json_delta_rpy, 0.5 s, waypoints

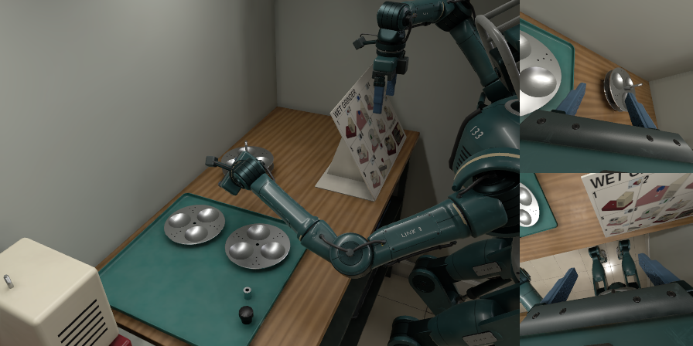R 352 -16 326, 0 0 -100, 0 -100 0, 110. L 705 199 134, 66 -57 -50, -23 -78 58, 72. Base. Camera 113 1049 809, 42 -72 -55, -88 -48 -5

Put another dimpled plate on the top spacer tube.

{"right": {"position": {"x": 0.1, "y": 0.0, "z": 0.0}}, "left": {"position": {"x": -16.5, "y": 123.0, "z": -15.4}, "rotation": {"roll": -22.4, "pitch": 18.0, "yaw": 13.2}}, "base": {"forward": -0.2, "left": 0.0, "turn_left": 0.0}}
